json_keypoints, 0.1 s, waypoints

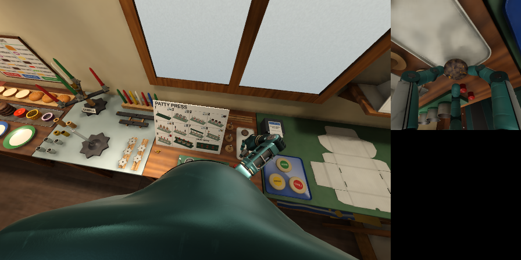R 422 -234 44, -17 17 -97, -95 -29 12, 44, tips 0 -35 152, 30 17 152, -19 11 149. Base. Camera 97 10 797, 50 9 -86, 17 -99 0
{"arm": {"points": [442.5, -254.3, 160.2, 452.3, -225.2, 39.9, 391.5, -243.8, 47.4], "thumb": [0.0, -34.5, 152.0], "index": [29.8, 17.2, 152.0], "middle": [-19.1, 11.0, 148.7]}, "base": [0.0, 0.0, 0.000]}

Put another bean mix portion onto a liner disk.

{"arm": {"points": [424.5, -219.2, 187.8, 427.1, -192.1, 68.4, 380.4, -205.9, 74.3], "thumb": [0.0, -25.2, 150.1], "index": [18.8, 11.2, 149.0], "middle": [-17.7, 10.3, 148.7]}}
